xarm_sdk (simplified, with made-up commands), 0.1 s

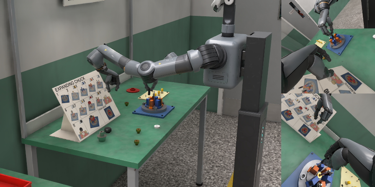R 497 -4 153, 12 3 -99, 98 15 12, 5, tips 17 35 124, 24 58 125, 6 56 125, -14 43 56. L 652 166 173, 1 -1 -100, 33 94 0, 16, tips 17 -24 124, 25 -69 125, 6 -44 74, -13 -40 66. Base. Camera -458 1934 813, 44 -84 -31, -89 -46 0
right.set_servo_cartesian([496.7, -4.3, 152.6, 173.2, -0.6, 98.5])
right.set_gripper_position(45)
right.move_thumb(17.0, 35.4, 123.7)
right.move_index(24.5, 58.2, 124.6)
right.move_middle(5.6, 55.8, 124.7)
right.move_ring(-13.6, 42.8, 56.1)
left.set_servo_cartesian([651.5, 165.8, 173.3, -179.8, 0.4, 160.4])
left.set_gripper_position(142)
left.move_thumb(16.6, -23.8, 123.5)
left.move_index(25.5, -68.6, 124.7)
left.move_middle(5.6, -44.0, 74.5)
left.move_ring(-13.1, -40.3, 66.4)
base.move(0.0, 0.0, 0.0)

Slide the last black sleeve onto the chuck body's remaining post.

right.set_servo_cartesian([497.4, -4.8, 151.6, 174.0, -0.6, 98.5])
right.set_gripper_position(0)
right.move_thumb(17.3, 44.9, 121.0)
right.move_index(24.5, 52.6, 122.8)
right.move_middle(5.6, 51.5, 122.5)
right.move_ring(-13.4, 42.9, 56.2)
left.set_servo_cartesian([651.5, 165.5, 173.4, -179.8, 0.4, 160.4])
left.set_gripper_position(140)
left.move_thumb(16.6, -23.2, 123.5)
left.move_index(25.1, -68.4, 125.2)
left.move_middle(5.6, -43.7, 73.8)
left.move_ring(-13.3, -40.3, 66.1)
